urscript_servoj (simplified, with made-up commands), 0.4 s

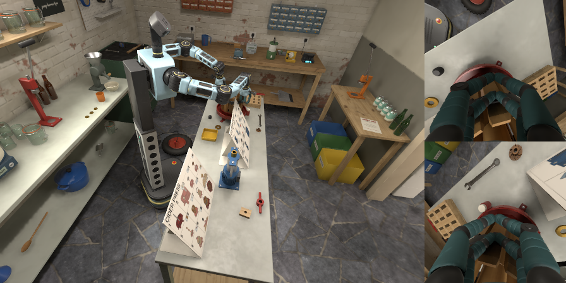R joints 74 41 -75 74 -107 76 13, 619 -244 185, 25 8 -96, -91 -32 -27, 0, tips 19 -7 130, 19 6 130, -19 6 130, -19 -7 131. L joints 95 2 -107 71 -95 76 91, 542 -21 184, 24 10 -96, 91 33 26, 0, tips 19 5 130, 19 -8 130, -19 -5 130, -19 8 131. Torso joints 813. Base. Camera -385 -1316 1022, 42 62 -66, 85 -52 6
right: servoj([1.2987, 0.7163, -1.3101, 1.2948, -1.8598, 1.3304, 0.2249])
right: rq_move(255)
right: set_thumb([0.019, -0.007, 0.130])
right: set_index([0.019, 0.006, 0.130])
right: set_middle([-0.019, 0.006, 0.130])
right: set_ring([-0.019, -0.007, 0.131])
left: servoj([1.6621, 0.0398, -1.8733, 1.2439, -1.6587, 1.3194, 1.5873])
left: rq_move(255)
left: set_thumb([0.019, 0.005, 0.130])
left: set_index([0.019, -0.008, 0.130])
left: set_middle([-0.019, -0.005, 0.130])
left: set_ring([-0.019, 0.008, 0.131])
set_torso([0.813])
set_base([0.000, 0.000, 0.0000])

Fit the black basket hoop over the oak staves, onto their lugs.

right: servoj([1.3019, 0.7171, -1.3100, 1.2959, -1.8580, 1.3327, 0.2246])
right: set_thumb([0.019, -0.006, 0.129])
right: set_index([0.019, 0.003, 0.129])
right: set_middle([-0.019, 0.002, 0.129])
right: set_ring([-0.019, -0.002, 0.129])
left: servoj([1.6645, 0.0379, -1.8728, 1.2412, -1.6561, 1.3224, 1.5849])
left: set_thumb([0.019, 0.003, 0.130])
left: set_index([0.019, -0.004, 0.129])
left: set_middle([-0.019, -0.003, 0.129])
left: set_ring([-0.019, 0.002, 0.129])
set_base([0.000, 0.000, -0.0004])
